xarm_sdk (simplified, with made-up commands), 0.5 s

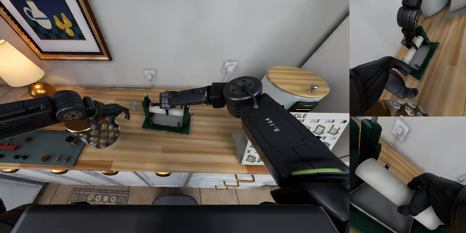R 601 42 115, 0 4 -100, 99 -15 0, 44, tips 12 10 104, 18 66 105, 3 67 106, -11 67 102, -23 65 92. L 428 235 237, 0 0 -100, -82 57 0, 42, tips 13 -12 104, 20 -67 106, 5 -67 105, -9 -34 56, -18 -33 49. Base. Head 0 52. Camera 131 2 657, 61 0 -79, 0 -100 0
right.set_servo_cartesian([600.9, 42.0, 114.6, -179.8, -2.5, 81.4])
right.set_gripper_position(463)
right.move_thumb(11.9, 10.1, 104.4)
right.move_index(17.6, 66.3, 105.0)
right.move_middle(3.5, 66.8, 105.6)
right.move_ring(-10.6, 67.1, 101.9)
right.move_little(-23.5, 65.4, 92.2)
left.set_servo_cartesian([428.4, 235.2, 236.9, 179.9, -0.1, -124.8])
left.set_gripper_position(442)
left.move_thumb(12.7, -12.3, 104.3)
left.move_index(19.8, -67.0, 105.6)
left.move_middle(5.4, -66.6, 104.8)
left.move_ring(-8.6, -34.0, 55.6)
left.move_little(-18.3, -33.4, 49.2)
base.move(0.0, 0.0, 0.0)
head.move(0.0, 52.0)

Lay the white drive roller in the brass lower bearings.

right.set_servo_cartesian([600.4, 42.1, 83.6, -179.9, -2.6, 81.3])
right.set_gripper_position(308)
right.move_thumb(12.7, 42.1, 95.6)
right.move_index(17.3, 49.6, 101.4)
right.move_middle(4.1, 57.2, 103.0)
right.move_ring(-10.6, 63.9, 101.2)
right.move_little(-23.4, 63.8, 92.3)
left.set_servo_cartesian([427.7, 235.3, 236.8, 179.9, -0.1, -124.8])
left.move_thumb(12.6, -12.0, 104.7)
left.move_index(19.3, -67.0, 105.2)
left.move_middle(5.4, -67.1, 104.9)
left.move_ring(-8.5, -34.1, 54.9)
left.move_little(-18.1, -33.6, 48.8)
base.move(0.0, -0.1, 0.0)
